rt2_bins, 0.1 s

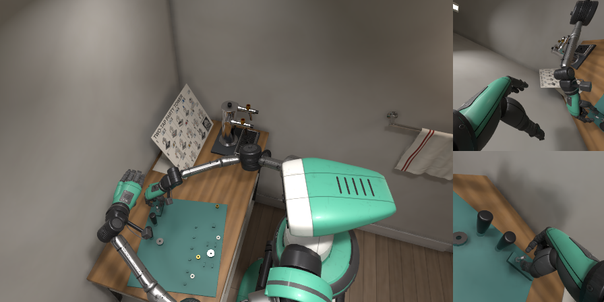R 667 -89 860, 0 0 -100, 94 33 0, 10, tips 15 29 124, 15 64 126, 6 44 75, -10 40 66, -22 39 59. L 643 31 1162, 42 -50 -76, 14 86 -49, 96, tips 15 12 123, 21 -106 124, 4 -106 125, -13 -107 122, -28 -104 102. Base. Camera 169 501 2084, 18 -62 -76, -95 -30 2

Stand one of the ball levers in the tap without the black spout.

0 128 128 126 128 128 128 229 128 128 128 128 128 128 128 128 128 128 128 128 128 128 128 128 128 128 128 128 128 0 128 128 128 128 128 128 128 128 128 128 128 128 128 128 128 128 128 128
